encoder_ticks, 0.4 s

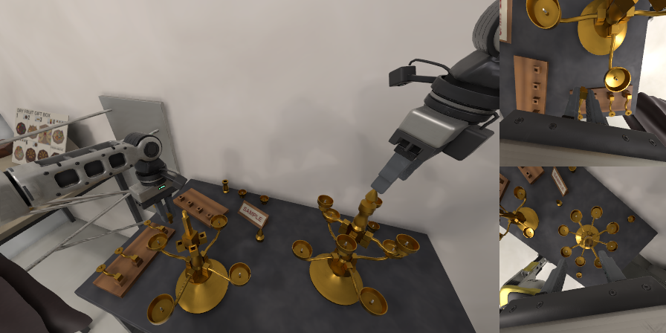R joints 132 78 -101 125 110 -100 30, 334 -299 369, 19 7 -98, 34 -94 0, 59. L joints 83 24 -89 67 89 -86 -96, 540 134 154, -5 -5 -100, -66 75 0, 13. Torso joints 463. Base. Head -11 33. Camera 128 -17 557, 82 -16 -54, -19 -98 0
3555,2938,903,3475,3298,912,2384,59,2996,2323,1033,2815,3060,1069,958,13,463,0,0,2048,1922,2421

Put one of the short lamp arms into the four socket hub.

3553,2941,901,3478,3295,915,2384,59,3061,2319,1053,2986,3093,999,897,0,465,0,0,2048,1922,2421
